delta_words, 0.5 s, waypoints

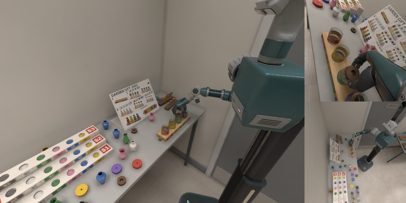R 231 678 919, -1 100 -3, -100 -1 -6, 40, tips 15 19 124, 24 73 126, 6 74 125, -10 42 56, -22 42 51. Base. Camera 780, 2 53 85, 100 -3 0

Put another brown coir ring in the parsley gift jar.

R right 0 open 7t500496500i500503500m500504500r500499500l501500500 B500500500
